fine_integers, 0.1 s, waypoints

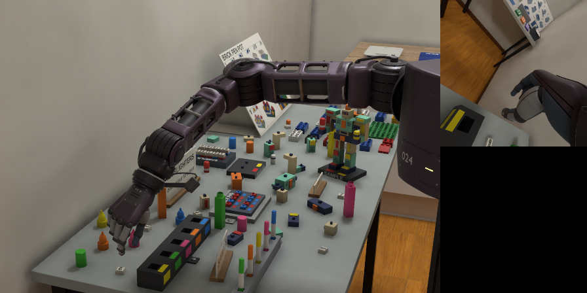R 615 -220 888, 13 -17 -98, 80 60 0, 17, tips 13 19 104, 13 60 105, 6 37 62, -8 34 55, -18 33 50. Base. Camera 915 907 1519, -37 -86 -35, -92 40 1
61546,-21992,88784,13097,26413,-1449,1699,1257,1885,10449,1306,6005,10506,550,3683,6221,-839,3356,5530,-1816,3308,5016,0,0,0

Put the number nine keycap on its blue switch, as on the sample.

61638,-26449,85933,11030,26804,-1421,1718,1269,1892,10450,1294,6030,10524,547,3684,6231,-840,3331,5559,-1763,3273,4972,-4,42,7
